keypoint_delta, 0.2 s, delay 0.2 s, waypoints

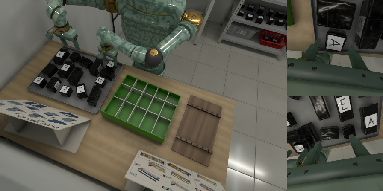R -389 699 711, 0 100 -1, -93 0 37, 70. L -178 805 698, 1 100 0, -87 1 49, 70. Base. Camera 880, 4 87 49, 100 -4 0

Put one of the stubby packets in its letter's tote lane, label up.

R500500500500500500500500499 L502523502502500497495501503 B500500500
